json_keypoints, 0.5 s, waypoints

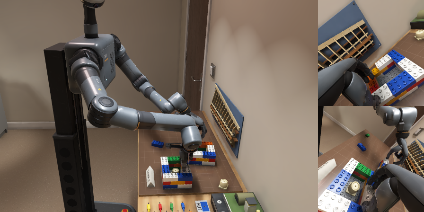R 517 -271 104, 0 -1 -100, -1 100 -1, 42, tips 17 17 124, 26 76 125, 6 76 125, -13 40 66. L 580 -17 106, 2 -3 -100, -100 0 -2, 42, tips 17 -17 123, 26 -76 125, 6 -76 125, -13 -40 65. Base. Camera 477 -1283 825, -7 91 -40, 100 8 2
{"right": {"points": [517.2, -270.3, 224.5, 517.2, -302.3, 104.8, 516.4, -240.5, 104.2], "thumb": [16.5, 17.3, 123.7], "index": [26.2, 75.8, 124.6], "middle": [5.6, 75.7, 124.9], "ring": [-13.1, 40.3, 66.4]}, "left": {"points": [577.9, -13.5, 226.1, 549.2, -17.2, 105.6, 611.3, -17.2, 106.8], "thumb": [16.7, -17.2, 123.4], "index": [26.2, -75.8, 124.6], "middle": [5.6, -75.7, 124.6], "ring": [-13.1, -40.2, 65.4]}, "base": [0.0, 0.0, 0.000]}

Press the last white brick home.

{"right": {"points": [517.6, -270.2, 224.4, 517.5, -302.2, 104.7, 516.7, -240.4, 104.1], "thumb": [16.7, 17.3, 123.6], "index": [26.6, 75.8, 124.6], "ring": [-13.1, 39.9, 66.0]}, "left": {"points": [592.8, -12.1, 204.6, 564.3, -15.9, 84.0, 626.1, -15.8, 85.3], "thumb": [16.9, -16.9, 123.2], "index": [26.6, -75.9, 124.6], "middle": [5.6, -75.8, 124.5], "ring": [-13.1, -40.1, 66.7]}, "base": [-0.1, 0.0, 0.000]}
